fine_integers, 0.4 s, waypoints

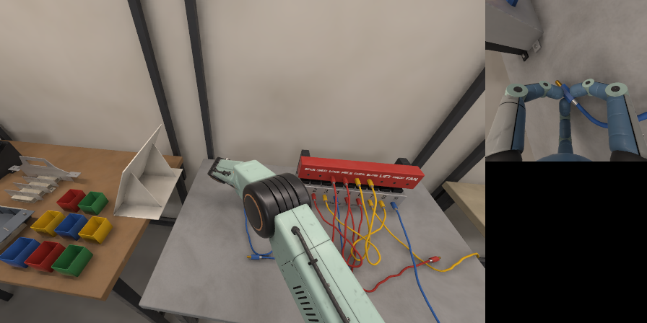R 606 228 892, 27 -57 -78, -34 70 -63, 13, tips 0 -13 130, 14 7 132, -14 6 132. Base. Camera 53 224 1565, 75 11 -66, 14 -99 0
60555,22786,89159,-6313,27579,-9787,1340,0,-1302,13010,1417,670,13165,-1427,581,13157,0,0,0

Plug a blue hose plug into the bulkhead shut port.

60584,22654,89170,-6314,27588,-9755,9,0,-1210,13024,896,614,12863,-840,562,12850,-252,-3272,0
